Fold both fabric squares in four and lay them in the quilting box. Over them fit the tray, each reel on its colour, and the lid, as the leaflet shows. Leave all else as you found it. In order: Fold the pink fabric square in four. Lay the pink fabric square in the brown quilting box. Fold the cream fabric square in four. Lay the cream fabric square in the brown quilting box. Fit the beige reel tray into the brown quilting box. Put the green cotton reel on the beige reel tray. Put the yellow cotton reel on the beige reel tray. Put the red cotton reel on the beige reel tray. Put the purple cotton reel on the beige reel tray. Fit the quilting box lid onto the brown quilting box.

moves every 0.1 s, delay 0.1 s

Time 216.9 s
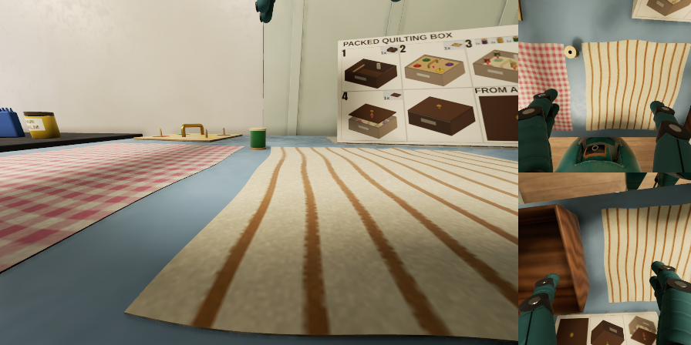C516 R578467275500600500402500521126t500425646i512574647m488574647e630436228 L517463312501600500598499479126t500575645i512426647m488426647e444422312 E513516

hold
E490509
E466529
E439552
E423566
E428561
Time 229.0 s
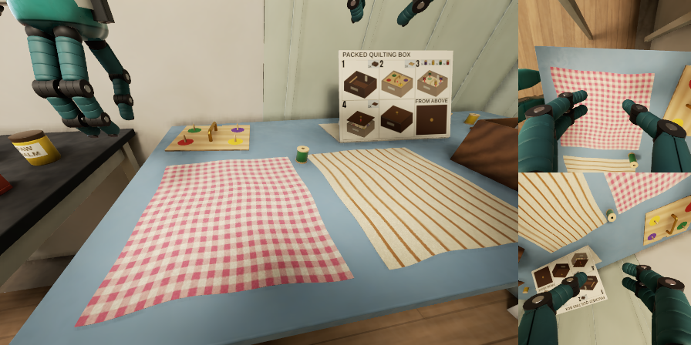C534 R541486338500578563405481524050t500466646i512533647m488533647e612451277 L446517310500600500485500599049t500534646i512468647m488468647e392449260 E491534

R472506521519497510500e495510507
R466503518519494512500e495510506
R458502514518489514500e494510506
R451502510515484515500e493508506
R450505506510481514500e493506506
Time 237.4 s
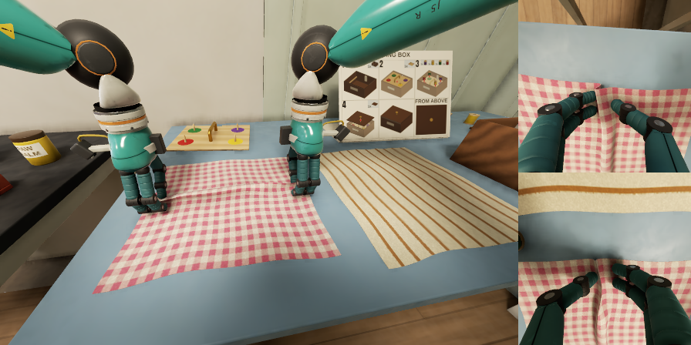C534 R517559326500600500517500401018t500483645i512518646m488518646e579469296 L447558313500600500483500598018t500517645i512482646m488482646e397472266 E491534

R500505503t500504500i500495500m500495500 L499505503t500495500i500505500m500505500
R500504503t500505500i500495500m500495500 L499505503t500495500i500505500m500505500
R500504503500500500500i500495500m500495500 L499504503t500495500i500505500m500505500
R500504504t500504500i500495500m500494500 L499504503t500495500i500505500m500505500
Rt500505500i500494500m500499500 Lt500495500i500505500m500505500
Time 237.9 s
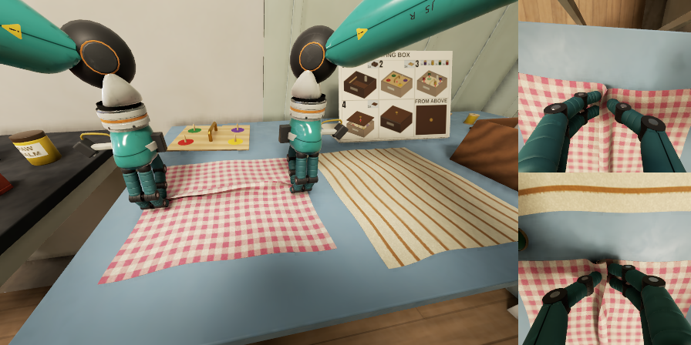C534 R517559327500600500517500402009t500488645i512513647m488514647e578470296 L447558315500600500482500598006t500511646i512488647m488488647e398472266 E491534

Rt500505500 Lt500494500i500505500m500505500
Rt500503499i500498499 L499504501t500494500i500505500m500505500
R501504501t500508496i500493497m500492497 Lt500499500i500506500m500506500
Rt500515493i500487495m500486495 Lt500499499i500507499m500506499
Rt500520490i500482493m500482493 Lt500493497i500505498m500504498
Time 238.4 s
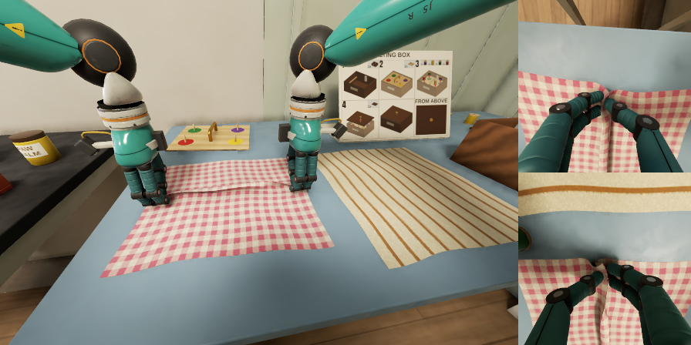C534 R517558328500600500517500401006t500490646i512512647m488513647e578470296 L447558315500600500482500598000t500508647i512491648m488491647e398472266 E491534

Rt500519490i500483493 L499504500t500485493i500509495m500509495
R500504499 Lt500478489i500514493m500514493
Lt500477488i500516492m500516492
Lm500515493
hold
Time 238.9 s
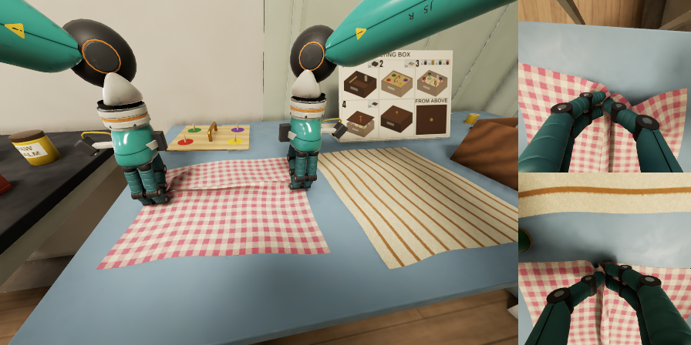C534 R517558328500600501517501401000t500492645i512509646m488508646e578470296 L447558315500600500482500598000t500506646i512494647m488493646e398472266 E491534

Lt500480489
hold
R499495502 L498494502
R498478507 L497477508
R498464511 L498462514
R498458512500501500500 L499459514500501500500
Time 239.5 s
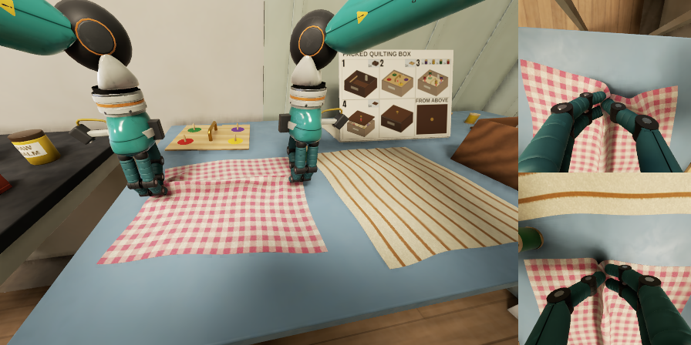C534 R516554329500600500517500401000t500492645i512508646m488508646e578467296 L446554316500600500482500598000t500505645i512494646m488494646e398470266 E491534

R498460512 L498460514
R498460513 L498460514
R498460513 L498460515
R498460513500501500500 L498461514500501500500
R498462512 L499463513
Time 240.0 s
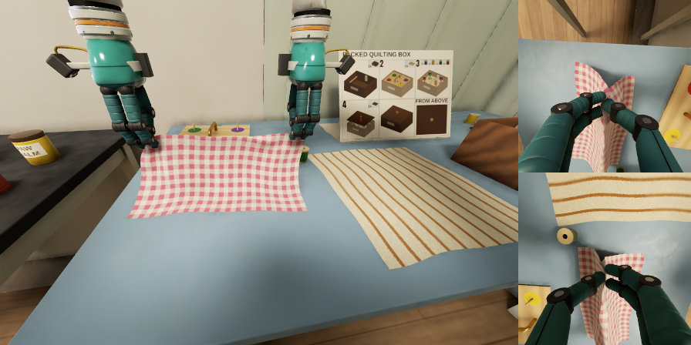C534 R515530336500600500516500401000t500492645i512508646m488508646e577457295 L445529325500600501484499599000t500505645i512494646m488494646e399459267 E491534

R498467510 L499467512
R498474508 L499474510
R499483506 L499483507
R500492503 L500491503
L500497501
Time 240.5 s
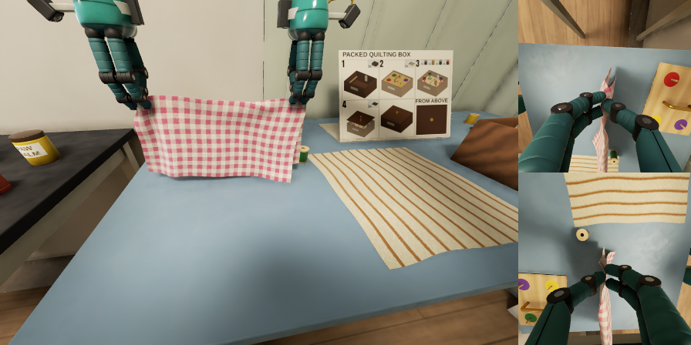C534 R515515341500600500515500401000t500492645i512508646m488508646e575450295 L444515330500600501484499599000t500505645i512494646m488494646e402453268 E491534

R499500500
hold
hold
hold
hold
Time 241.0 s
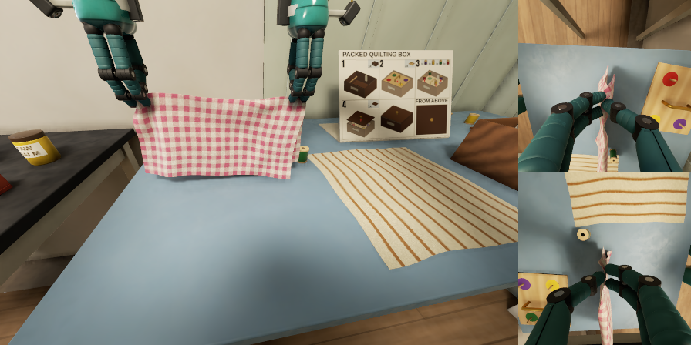C534 R514515341500600500515500401000t500492645i512508646m488508646e574450295 L444514330500600501484499599000t500505645i512494646m488494646e403452268 E491534

R501501500 L500502500
hold
hold
R500501500
hold
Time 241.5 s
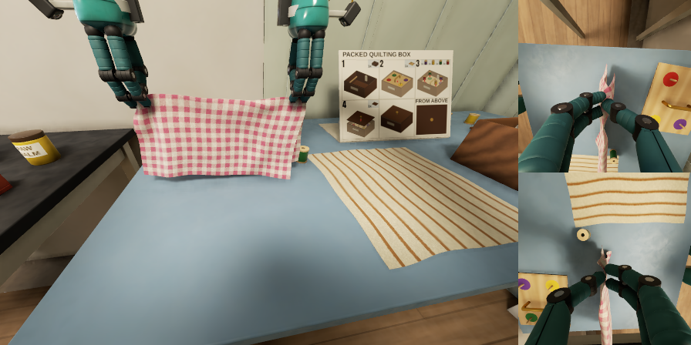C534 R515515341500600500516500401000t500492645i512508646m488508646e574450295 L444514330500600501484499599000t500505645i512494646m488494646e403452268 E491534

hold
hold
hold
hold
hold
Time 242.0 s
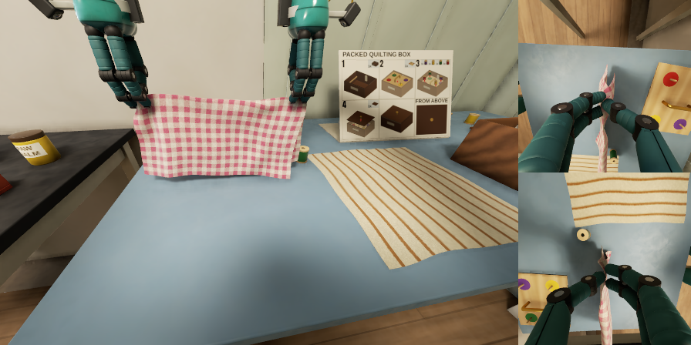C534 R515515341500600500515500401000t500492645i512508646m488508646e574450295 L444515330500600501484499599000t500505645i512494646m488494646e403452268 E491534

hold
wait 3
R501511491 L502512491
R503522481 L504523481
R504528475 L504528475
R504525474e514504497 L504525474
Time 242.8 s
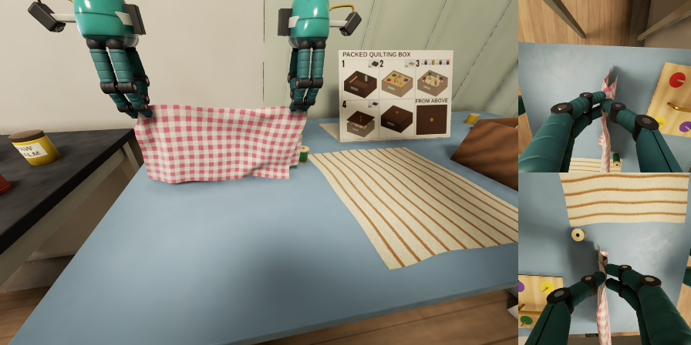C534 R515520337500600500516500401000t500492645i512508646m488508646e577452295 L445520326500600500485500599000t500505645i512494646m488494646e400454267 E491534

R504524472 L504525471
R505524470 L505524469e488504492
R505524468 L505524468
R505523468 L505523468
R505524468 L504524467
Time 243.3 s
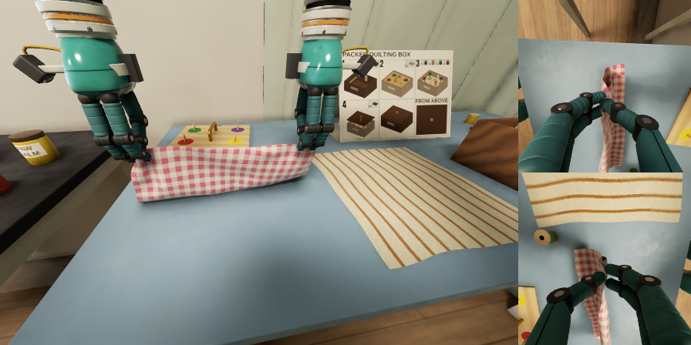C534 R517533322500600501515501401000t500492645i512508646m488508646e585454293 L448533311500600501484499599000t500505645i512494646m488494646e393458263 E491534

R504523468 L505523468
R505523467499500500500 L505523468499501500500
R505523468 L505523468
R505523467 L505523467
R504522468e503509499 L505523468
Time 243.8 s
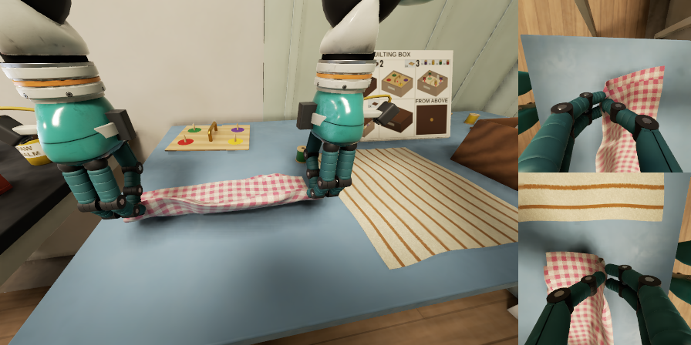C534 R520546304500600500515500401000t500492645i512508646m488508646e589460292 L451545293500600500485500599000t500505645i512494646m488494646e389463260 E491534

R504521471e501509500 L504521471
R503518475 L504518475
R503513482 L502513482
R502507490 L502507489
R501504495 L501503495
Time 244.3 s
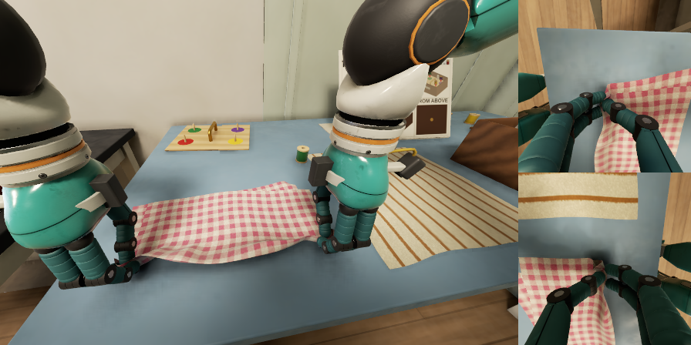C534 R522556291500600500516500401000t500492645i512508646m488508646e590465292 L453555280500600500485500599000t500505645i512494646m488494646e387469258 E491534

hold
hold
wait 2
R500499501
hold
R500499501
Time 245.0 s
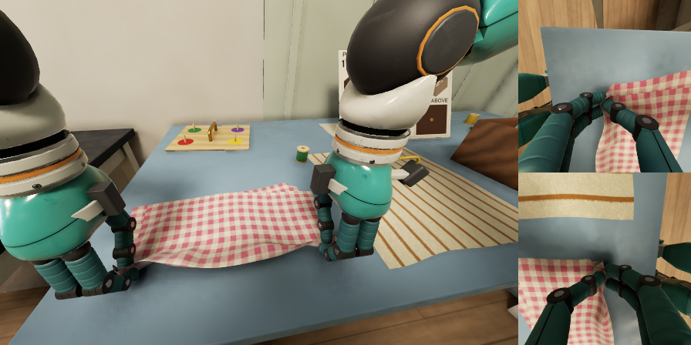C534 R523557289500600500515500401000t500492645i512508646m488508646e590466292 L453556278500600500485499599000t500505645i512494646m488493646e387470258 E491534

hold
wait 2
Le503491503
Le507480507
Le511474509
L499500501e512473509
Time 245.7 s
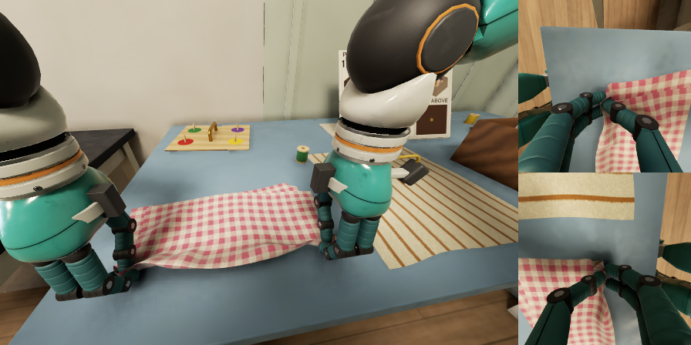C534 R523557289500600500515500401000t500492645i512508646m488508646e591465292 L453556278500600500485500599000t500505645i512494646m488493646e389466259 E491534

Le514472509
Le516473509
Le518473508
Rt500517491m500487494 L499500500i500514493e519475507
R500499500t500509494i500493496m500494496 L499499500t500489493i500507496m500507496e513483505
